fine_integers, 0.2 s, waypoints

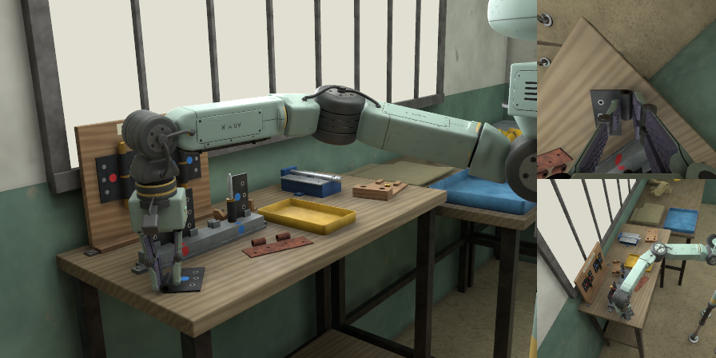R 508 582 25, 9 -5 -99, 49 87 0, 19. Base. Camera -300 841 390, 84 -49 -24, -51 -86 -4
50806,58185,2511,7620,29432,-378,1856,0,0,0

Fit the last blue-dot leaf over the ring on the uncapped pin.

50856,58098,4311,7867,29306,-298,0,-1,0,0
